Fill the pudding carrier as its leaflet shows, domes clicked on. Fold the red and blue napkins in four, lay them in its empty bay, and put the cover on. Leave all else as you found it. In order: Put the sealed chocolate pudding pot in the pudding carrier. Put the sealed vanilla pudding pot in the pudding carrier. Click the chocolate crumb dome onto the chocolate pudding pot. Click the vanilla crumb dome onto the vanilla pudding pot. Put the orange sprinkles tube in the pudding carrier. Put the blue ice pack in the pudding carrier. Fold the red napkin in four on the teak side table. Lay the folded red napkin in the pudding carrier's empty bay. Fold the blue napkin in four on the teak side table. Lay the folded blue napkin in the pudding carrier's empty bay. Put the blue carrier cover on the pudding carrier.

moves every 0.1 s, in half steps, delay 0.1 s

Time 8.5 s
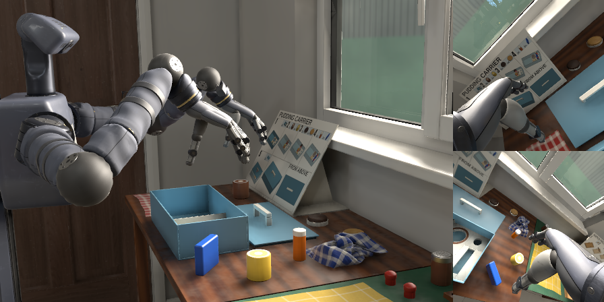C510 R491557551500600500598500520096t515488623i521606624m504606625r487607622l472604602e436551485 L511570671500600500402500480096t515512623i521394624m504394625r487393622l472396602e437558718

hold
R500494500 L500494500
R500480500e500482500 L500480500e500482500
R500462500e500464500 L500464500e500464500
R498452501e503454501 L498452501e500454500
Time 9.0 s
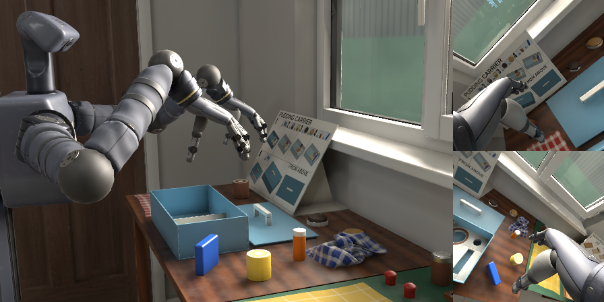C510 R492553551500600500598500520096t515488623i521606624m504606625r487607622l472604602e436547486 L511566671500600500402500480096t515512623i521394624m504394625r487393622l472396602e437554718

R498452501e505458503 L498452501e502454499
R500460500e503464501 L500460500e500462500
R500472500e495464497 L500472500e498468501
R500486500e492474496 L500484500e498480501
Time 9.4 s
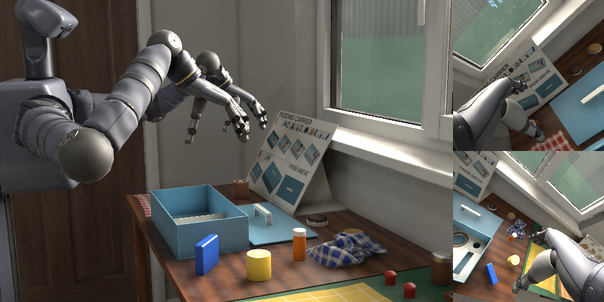C510 R491544551500600500598500520096t515488623i521606624m504606625r487607622l472604602e436539486 L511557671500600500402500480096t515512623i521394624m504394625r487393622l472396602e437545718

Re495490497 Le497494503
L500502500
hold
hold
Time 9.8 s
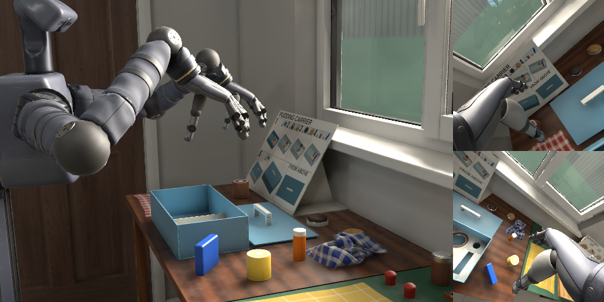C510 R491544551500600500598500520096t515488623i521606624m504606625r487607622l472604602e435538485 L511557671500600500402500480096t515512623i521394624m504394625r487393622l472396602e437545718

hold
Lr500501500
Li501500500m501500500r500518501l500505503
Li502500500r501548490l503533506
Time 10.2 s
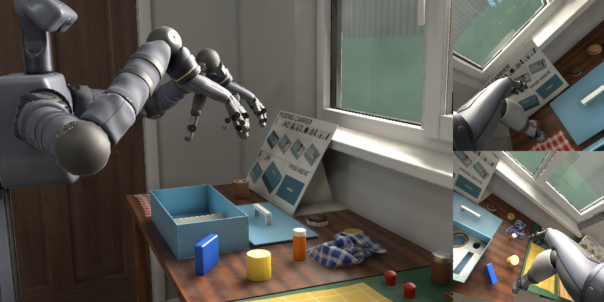C510 R491544551500600500598500520096t515488623i521606624m504606625r487607622l472604602e435538485 L511556671500600500402500480096t515512623i521394624m504394625r488398622l472397603e437545718

Li502500500m502500500r502562461l507560489
Lr502543450l507556460
Lr501516459l502528455
Ll500505470
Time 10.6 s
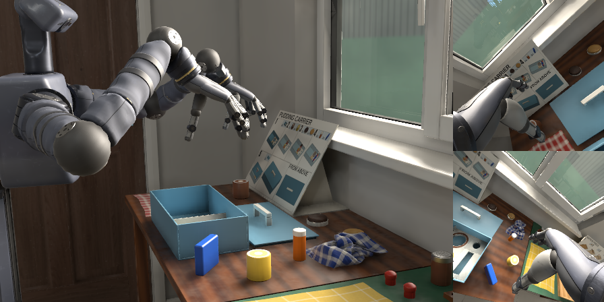C510 R491544551500600500598500520096t515488623i521606624m504606625r487607622l472604602e435538485 L511556671500600500402500480096t515512623i523394624m506394625r490460573l478462571e437545718

Lr500500494l501500492
L498500501500502500500t500497501i501506501m500503500r501500497l501500496
L497508509502512499500t500489501i501514501m500512500
L496520520502526499500t500489501m500512500r500500499
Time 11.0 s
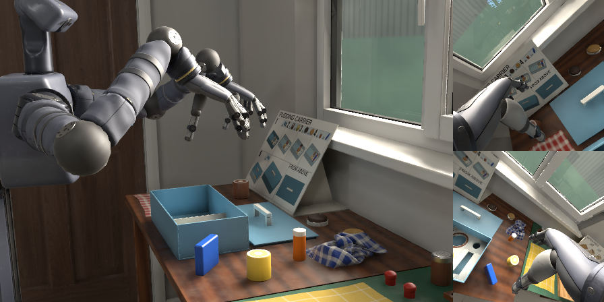C510 R491544551500600500598500520096t515488623i521606624m504606625r487607622l472604602e435538485 L511557672500600501401500484093t515508624i524402626m506398625r490460566l479461560e436545719

L494526527503534497500i500504500m500510500
L492528528503538497500t500496500i500502500
L492528526504538499500t500496500i499503500
L492528526504536499500t500486501i499508500m500505500r500500498l500499498
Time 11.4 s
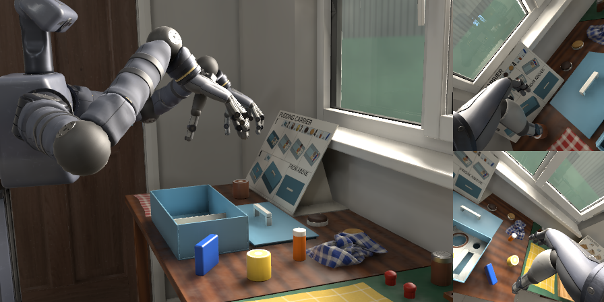C510 R491544552500600500598500520096t515488623i521606624m504606625r487607622l472604602e435538485 L510563678502600503401502511075t515499624i524409625m506408625r490460566l479461560e429550726

L494528527501536497500t500499500i500499500m500501500r501500500l500499500
L494528527501538497500i500497500r500500501l500500501
L492528528504538499500m500498500r500500501
L492528528504538499500
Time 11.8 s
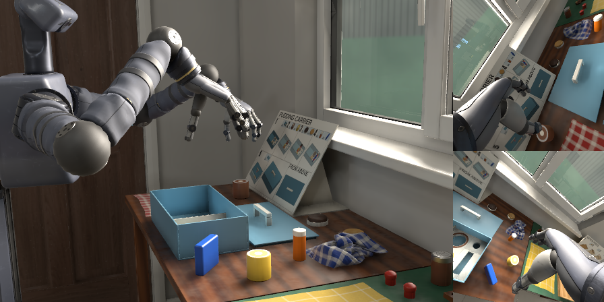C510 R491544551500600500598500520096t515488623i521606624m504606625r487607622l472604602e435538485 L508569683504600504407502538073t515497625i523409625m506409625r490460566l478461560e422553730

L494528527503536497500
L494526527503536497500
L492528526504538499500
L492528528504538499500
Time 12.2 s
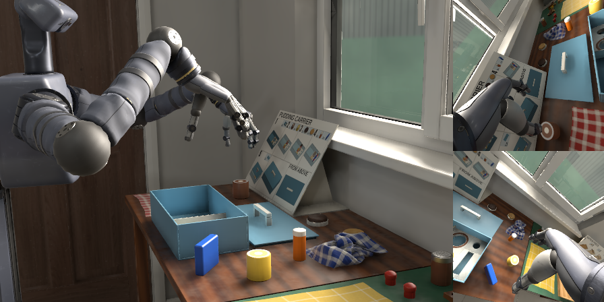C510 R491544551500600500598500520096t515488623i521606624m504606625r487607622l472604602e435538485 L507575689507600505422503562074t515498624i523408625m506409625r490460566l478461560e418555733

L492528528504538499500
L494528527503536497500
L494528527503536497500
L492528528504538499500
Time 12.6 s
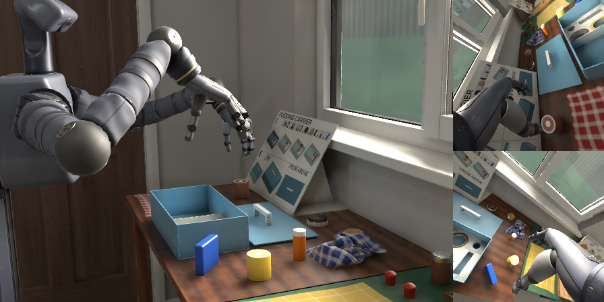C510 R491544551500600500598500520096t515488623i521606624m504606625r487607622l472604602e435538485 L506581695511599505441502581074t515498624i523408625m506409625r490460566l478461560e417557733

L493528523504538499500
L494532521504536499500
L499544522504530499500
L503558520502520499500
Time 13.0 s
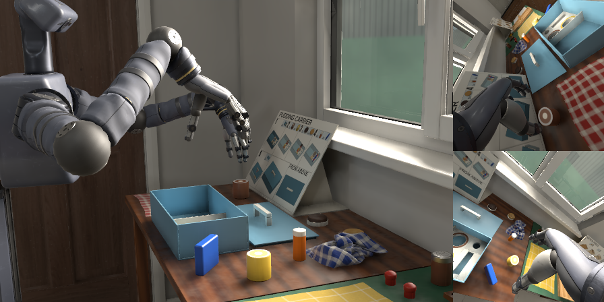C510 R491544551500600500598500520096t515488623i521606624m504606625r487607622l472604602e435538485 L505589700513599505464500593074t515498624i523408625m506409625r490460566l478461560e418559732

L504568513502510499500e500516494
L506568506
L505544503500500500500
L502516499
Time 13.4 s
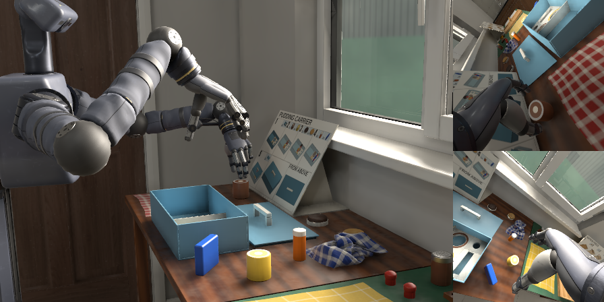C510 R491544551500600500598500520096t515488623i521606624m504606625r487607622l472604602e436538485 L506602702513599504469500595074t515498624i523408625m506409625r490460566l478461560e418563730

hold
hold
L505514503
L512530504
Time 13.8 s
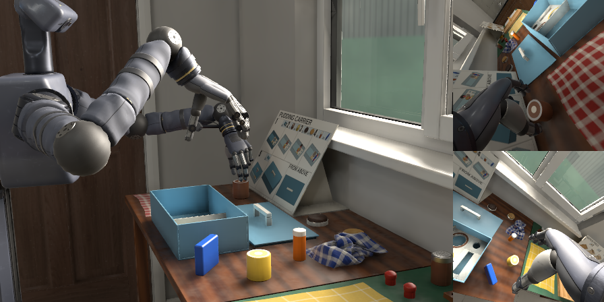C510 R491544551500600500598500520096t515488623i521606624m504606625r487607622l472604602e436538485 L506603702513599504469500595074t515498624i523408625m506409625r490460566l478461560e418563729

L511538503
L507536502
L503522501
hold
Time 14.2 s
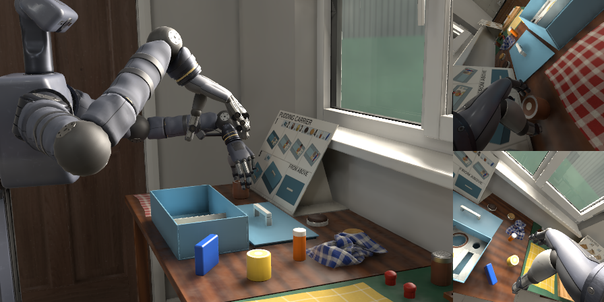C510 R491544551500600500598500520096t515488623i521606624m504606625r487607622l472604602e436538485 L508610703513599504469500595074t515498624i523408625m506409625r490460566l478461560e420566727

hold
L500500500t500496500i500504500m500504500
Lt500495500m500505500
Lt500495500i500505500m500505500
Lt500495500i500505500m500505500
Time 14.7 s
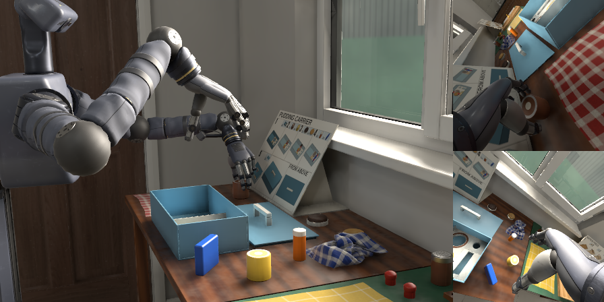C510 R491544551500600500598500520096t515488623i521606624m504606625r487607622l472604602e436538485 L508610703513599504469500595067t515494624i523412625m506413625r490460566l478461560e420566727

Lt500496500i500505500m500505500
Lt500496500i500505500m500505500
Lt500496500i500505500m500505500
Lt500496500i500505500m500505500
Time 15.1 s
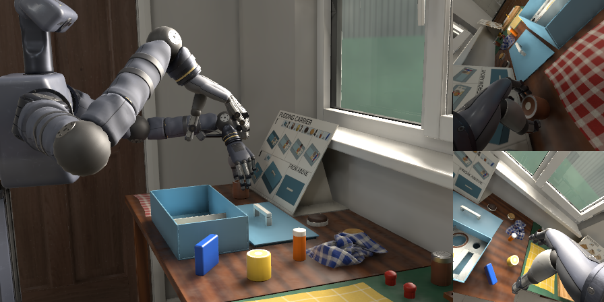C510 R491544551500600500598500520096t515488623i521606624m504606625r487607622l472604602e436538485 L508610703513599504469500595056t515489624i523418625m506419625r490460566l478461560e420566727

Lt500496500i500505500m500505500
Lt500496500i500505500m500505500
Lt500499500i501500500m500501500
Lt500494499i500502499m500502499r500500499l501500499
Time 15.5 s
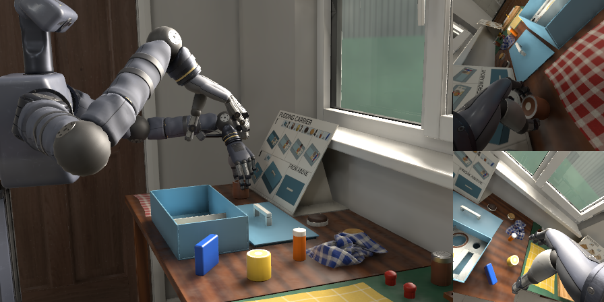C510 R491544551500600500598500520096t515488623i521606624m504606625r487607622l472604602e436538485 L508610703513599504469500595050t515488625i524422626m506423626r490460566l478461560e420566727

Lt500488498i500504499m500504498r500500497l501500497
Lt501485498i499507499m500506498
Lr500500497l501500497
Lt501486498i499509499m500508498r500500497l501500497
Lr500500497
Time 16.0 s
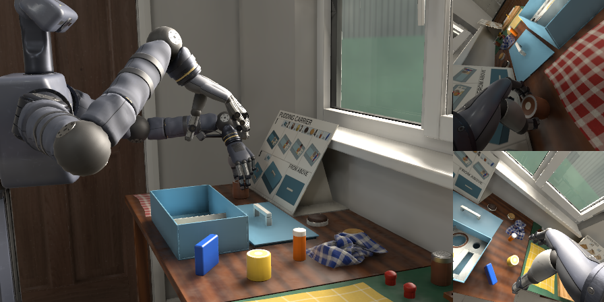C510 R491544551500600500598500520096t515488623i521606624m504606625r487607622l472604602e436538485 L508610703513599504469500595047t515485624i524422625m506424625r490460563l479461557e420566727

Lr500500497l500500498
Lt501486498r500500497l500500498
R502504499500498500500 L498496501
R511530490500490500500 L498472501m500507499r500499498l500499498
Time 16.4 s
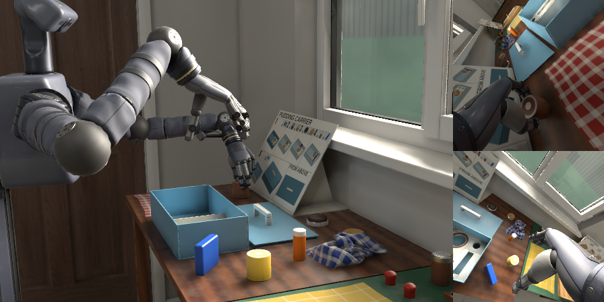C510 R491544551500600500598500520096t515488623i521606624m504606625r487607622l472604602e435538485 L508610703513599504469500595046t515485624i524423625m506424625r491460559l479461554e420566727

R524560477500482500500 L496444499
R532582468500476500500 L492416496
R535592465500472500500 L487402492t501485498i499507499r499499499l500499499
R539596464502472499500 L485400480
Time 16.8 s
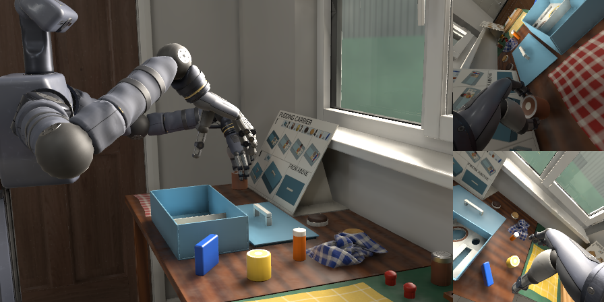C510 R497557547499600500594501534096t515488623i521606624m504606625r487607622l472604602e425537480 L507597702513599504469500595046t515485624i524423625m506425625r491459558l479460552e419560730

R539594464501472497500 L482412460e501470510
R535586467499474498500 L481446430r500499499l500499499e502480506
R528574472500478500500 L479478406e505500496
R518544484500488500500 L482496394
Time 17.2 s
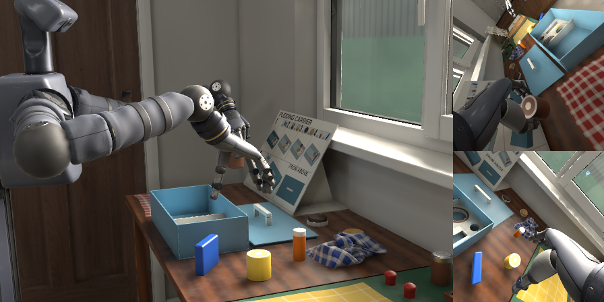C510 R505577539500600500585500552096t515488623i521606624m504606625r487607622l472604602e421538479 L503582691513599505469500595046t515485624i523423625m506425625r490458556l478458551e420557731

R506516494 L481500392
L479500393
R498498501 L479500393
L481500392
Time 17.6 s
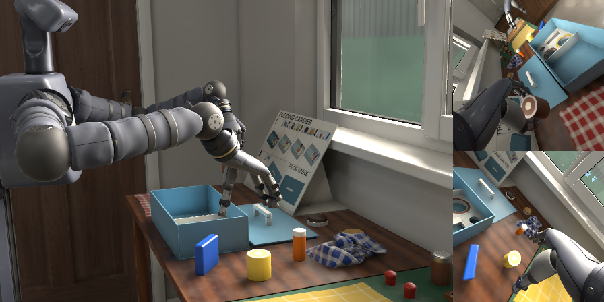C510 R506581538500600500583500555096t515488623i521606624m504606625r487607622l472604602e421538479 L499582668513599505469500595046t515485624i523423625m506425625r490458556l478458551e425560726

L483500392
L484498394
L482498394
L479498393e539500451
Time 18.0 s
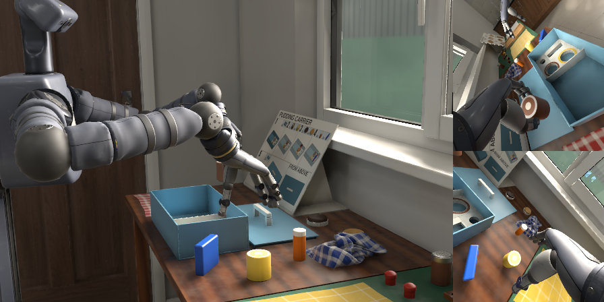C510 R506581538500600500583500555096t515488623i521606624m504606625r487607622l472604602e421538479 L495582645513599505469500595046t515485624i523423625m506425625r490458556l478458551e433562717

L479498393e539498447
L482498394e539500441
L482500394e539500434
L483498398
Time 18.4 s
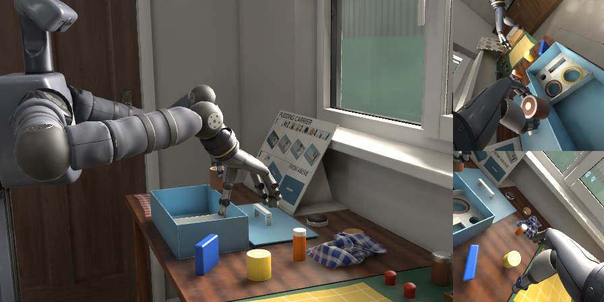C510 R506581538500600500583500555096t515488623i521606624m504606625r487607622l472604602e421538479 L491582622513599505469500595046t515485624i523423625m506425625r490458556l478458551e441561704

L483498411
L489500447
L496500482
hold
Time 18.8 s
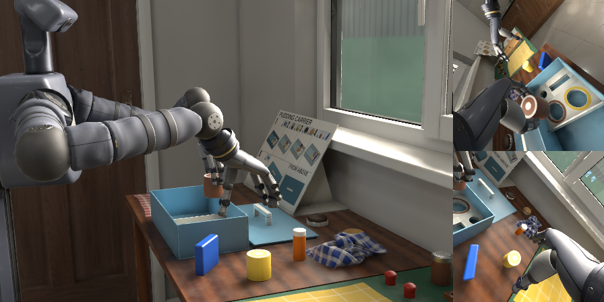C510 R506581538500600500583500555096t515488623i521606624m504606625r487607622l472604602e421538479 L488582606513599505469500595046t515485624i523423625m506425625r490458556l478458551e445561695

hold
hold
hold
L498524501
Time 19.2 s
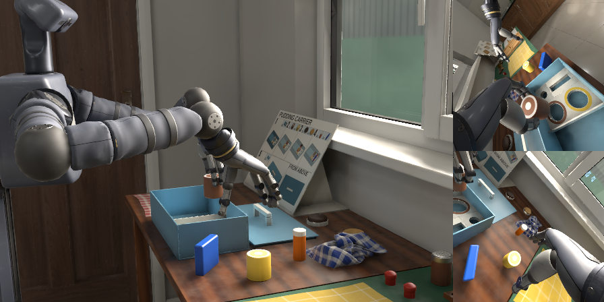C510 R506580538500600500583500555096t515488623i521606624m504606625r487607622l472604602e421538479 L488582606513599504469500595046t515485624i523423625m506425625r490458556l478458551e445561695

L499552503
L499572503
L500574500
L499566498
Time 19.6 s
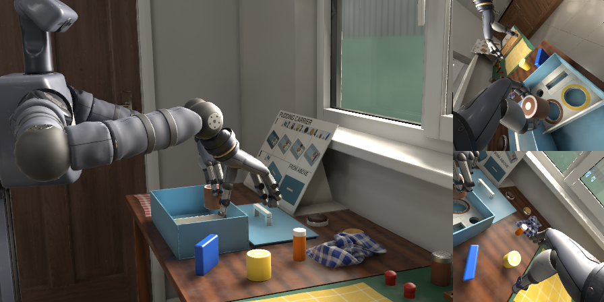C510 R506580538500600500583500555096t515488623i521606624m504606625r487607622l472604602e421538479 L488594606513599504469500595046t515485624i523423625m506425625r490458556l478458551e442568696

L500550500
L499538503
L498532501
L500530500
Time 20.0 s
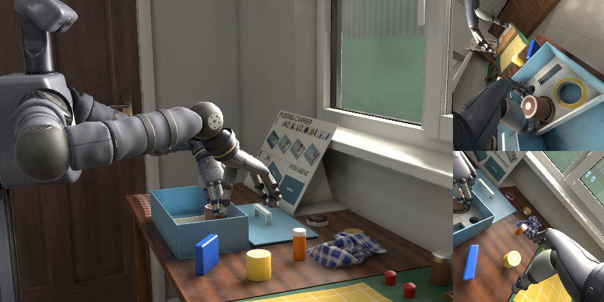C510 R506580538500600500583500555096t515488623i521606624m504606625r487607622l472604602e421538479 L488604606513599504469500595046t515485624i523423625m506425625r490458556l478458551e439573696

L500528500
L498516501
hold
L500500500
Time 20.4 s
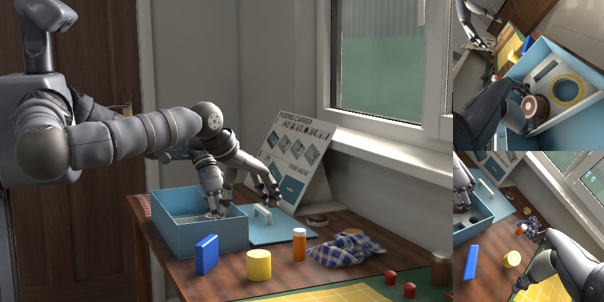C510 R506580538500600500583500555096t515488623i521606624m504606625r487607622l472604602e421538479 L488609606513599504469500595046t515485624i523423625m506425625r490458556l478458551e438575696

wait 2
Rr500499500
Ri501500500m501500500r500480501l501492504
Ri502500500m502500500r501448487l503463506
Ri502500500r502438457l507439486
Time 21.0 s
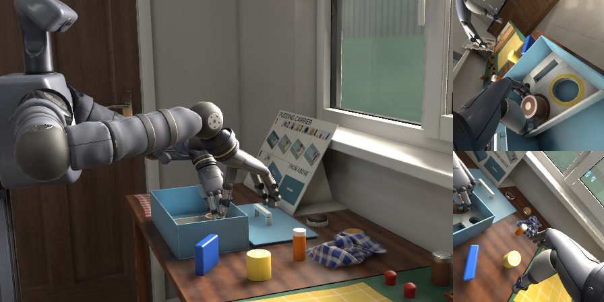C510 R506580538500600500583500555096t515488623i522605624m505606625r488581621l473591608e421538479 L488609606513599504469500595046t515485624i523423625m506425625r490458556l478458551e438575696

Rr502459447l506448460
Rl504474456
Rr501499488l500497475
Rr501500498l501500492
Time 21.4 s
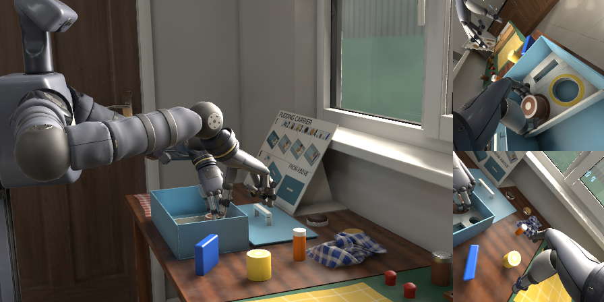C510 R506580538500600500583500555096t515488623i523606624m506606625r490540569l478538565e421538479 L488609606513599504469500595046t515485624i523423625m506425625r490458556l478458551e438575696

R500500500500496500500t500504501i500493501m500496500r500500497l501501495 Lt501489499i500505500m500505499r500499500
R501502502499486498500t500512501i500486501m500488500l500500496 Lt500496500i500502500m500502500
R503504501499474496500m500488500 L500494500t500501500i500499500m500499500r500501500
R504508501499466496500t500506500i501496500m500495500l500500499 L500468500t500502500i500498500m500498500r500501500
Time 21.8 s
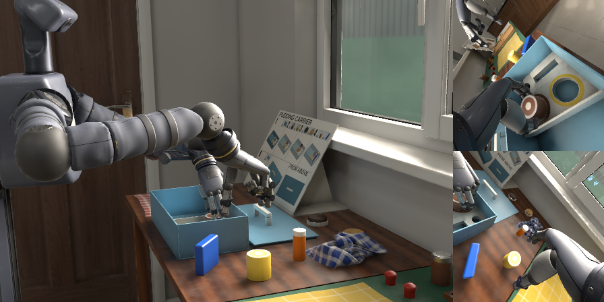C510 R507581538501600499577499563082t515498624i523593625m506596625r490540567l479539560e422538479 L488609606513599504469500595048t515487624i524422625m506424626r490458556l478458551e438575696

R503508501499462496500t500504500i501499500m500495500 L500436500t500502500i500497500m500497500
R503508501499462496500t500510501i500495500m500495500r500501499l500500499 L499412503
R503506501499462496500t500503500i500499500m500497500r500501500 L497408511500498500500t499500500m500497500r500501502l500501502
R503506501499462496500 L494432546499486503500t500499500r500501503l500501503
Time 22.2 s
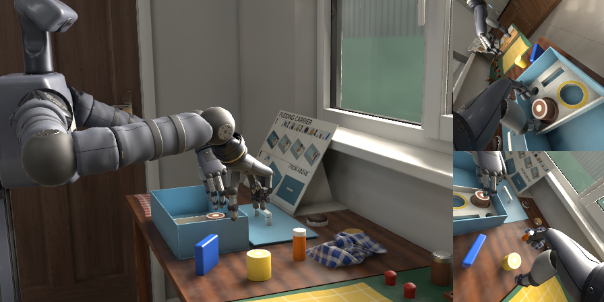C510 R507583538504600499557498582070t515505625i524589625m506591625r490540566l478539559e425541480 L488592607514599504468500595053t515488624i524420625m506421626r490459557l478458551e442567696

R504506501499464496500i500502500 L490460583497476505500r500501507l501502506
R505506503499464496500l501500500 L489480605497470505500l500501504e458492583
R503506503499462496500t500499500 L486488610497468503500l500500503
R503508501499462496500 L486490610497466505500r500500502l500500502
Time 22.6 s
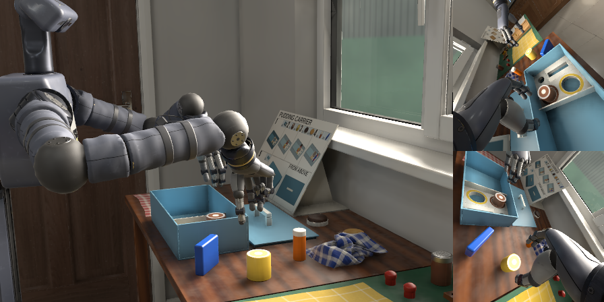C510 R508584539507600500531498595074t515503624i524591625m506591625r490541566l479539559e429545483 L485586628510599504449501586053t515487624i524420625m506419626r490460563l478460557e434565713

R502508499499464496500 L488490609496466506500r500500502
R504508499498464494500e523510513 L488490609496468506500r500500502
R503506501498462494500 L486490610497468505500l500500501
R503506501499462496500 L486490610497468505500
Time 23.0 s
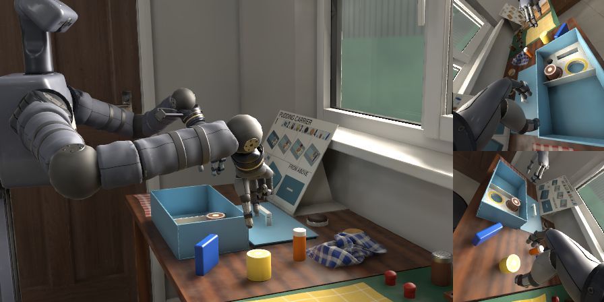C510 R509586538511599502504498600074t515502624i524591625m506591625r490541566l479539559e434548486 L482584651505600503429502571053t515487624i524420625m506419626r490460565l478460558e420564728

R503508501499464496500 L486490610497468503500
R504508501499464496500 L486490610497468503500l501501501
R503510501497464497500 L485490608497468505500
R505530503497472497500 L488492603497468505500
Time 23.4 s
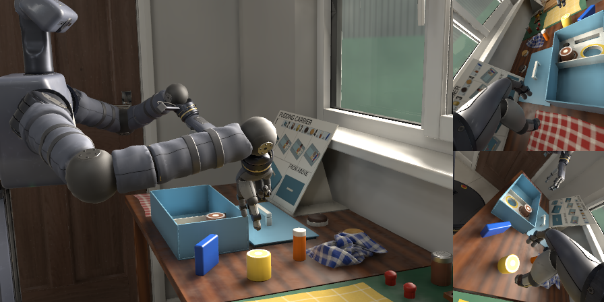C510 R510588539513599504476499597074t515502624i524591625m506591625r490541566l479539559e440551490 L479582675502600501414501551053t515487624i524420625m506419626r490460566l479461559e403559740

R509550503499482498500 L491492592497472503500
R511564503 L493494555499484503500
R511566501 L497498518
R506542500
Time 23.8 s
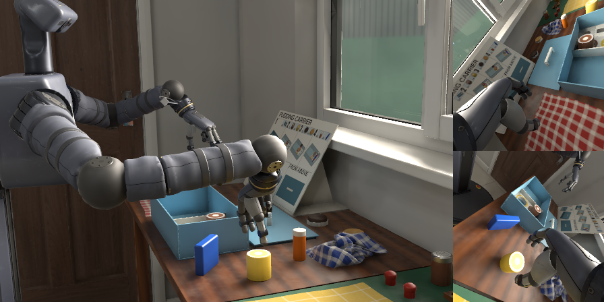C510 R512600540513599505469500595074t515502624i524591625m506591625r490541566l479539559e443556493 L478580688500600500408500540053t515487624i524420625m506419626r490460566l479461560e395556744

R502514499
hold
hold
hold
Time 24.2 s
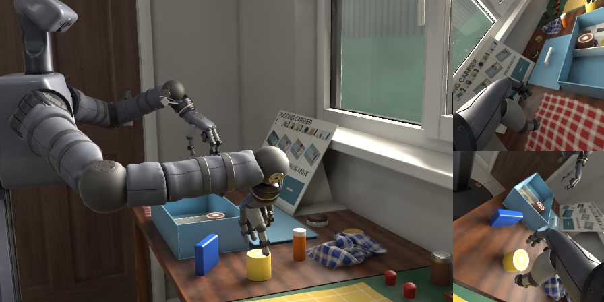C510 R512602540513599505469500595074t515502624i524591625m506591625r490541566l479539559e443557494 L478581688500600500408500540053t515487624i524420625m506419626r490460566l479461560e395556744

R501516497
R503532497
R504538499
R504534501
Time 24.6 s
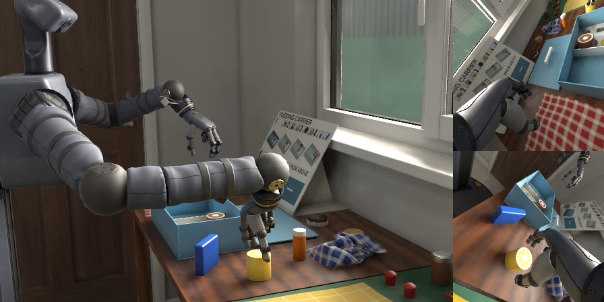C510 R513607539513599505469500595074t515502624i524591625m506591625r490541566l479539559e443559494 L478581688500600500408500540053t515487624i524420625m506419626r490460566l479461560e395556744

R503522501
hold
hold
Rt500505500i500496500m501496500
Rt500506500i500495500m501495500
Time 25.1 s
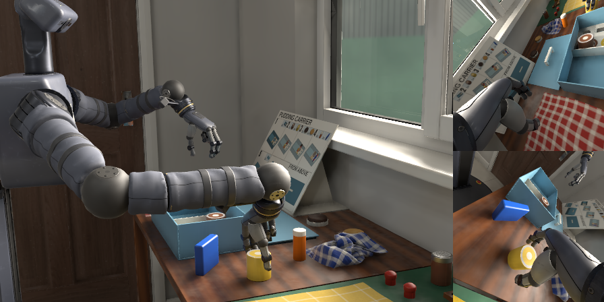C510 R513610539513599505469500595074t515502624i524591625m506591625r490541566l479539559e443560495 L478581688500600500408500540053t515487624i524420625m506419626r490460566l479461560e395556744

Rm500495500
Rt500505500i500495500m500495500
Rt500505500i500495500m500495500
Rt500505500i500495500m500495500
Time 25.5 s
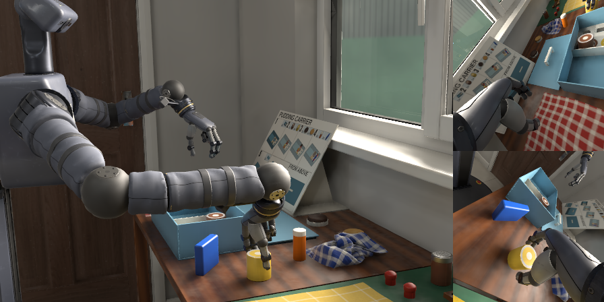C510 R513610539513599505469500595061t515509624i524585625m506585625r490541566l479539559e443560495 L478581688500600500408500540053t515487624i524420625m506419626r490460566l479461560e395556744

Rt500504500i500495500m500495500
Rt500504500i500495500m500495500
Rt500504500i500495500m500495500
Rt500499500i500500499m500495500
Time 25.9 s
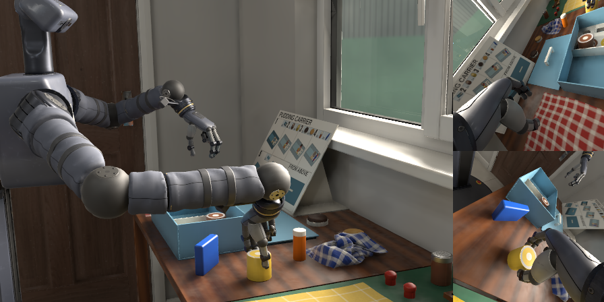C510 R513610539513599505469500595051t515513624i524579626m506579625r490541566l479539559e443560495 L478581688500600500408500540053t515487624i524420625m506419626r490460566l479461560e395556744

Rt500505500i500498500m500498500r500500499
Rt500511499i499496500m500497499r500500497l500500498
Rt501517498i499493500m500495498
Rt501515498r500500497l501500497
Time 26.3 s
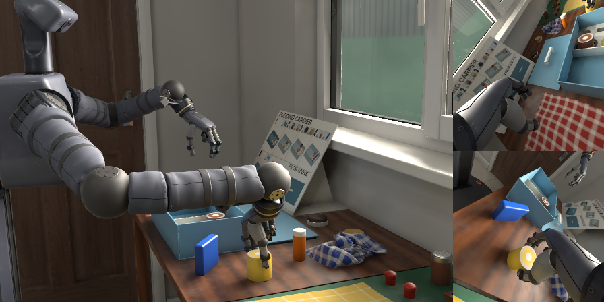C510 R513610539513599505469500595048t515515624i523578626m506578625r490541564l479539558e443560495 L478581688500600500408500540053t515487624i524420625m506419626r490460566l479461560e395556744

Rt501515498i500491499m500492498r500500497
Rr500500497l501501498
Rr500500497l500500498
R500496500r500500497l500500498
R497472499e500484494
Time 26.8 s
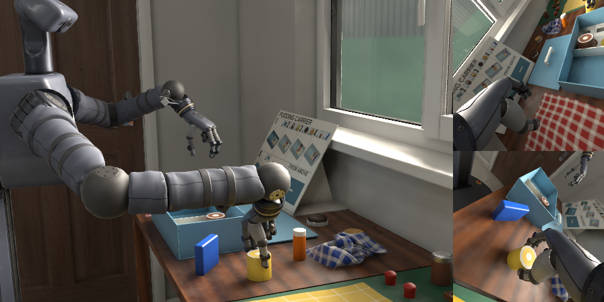C510 R513610539513599505469500595047t515516624i524577626m507577625r490540560l479540555e443560495 L478581688500600500408500540053t515487624i524420625m506419626r490460566l479461560e395556744

R496444499r500501497l500501498e499474490
R492416496e497466486
R487400498
R476400510r500501499l500501499
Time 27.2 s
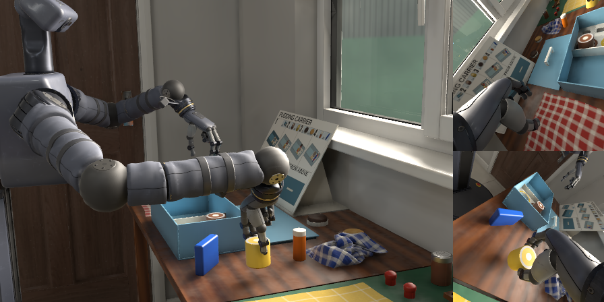C510 R512597539513599505469500595047t515515624i524577626m507577625r490541557l479540552e442553492 L478581688500600500408500540053t515487624i524420625m506419626r490460566l479461560e395556744

R465414528
R453446556
R442478580r499501499l500501499
R439496590
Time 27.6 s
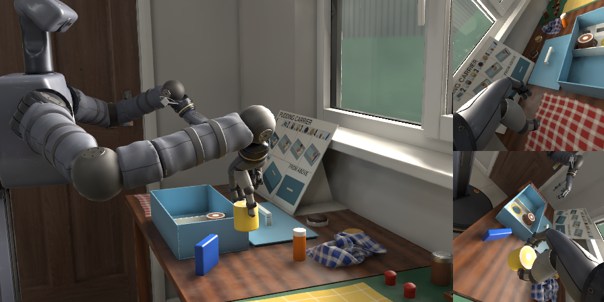C510 R504582548514599504469500595047t515515624i524577626m507577625r490542557l478541551e440550490 L478581688500600500408500540053t515487624i524420625m506419626r490460566l479461560e395556744

R440500592
R438500592
R438500592e511504509
R438500592
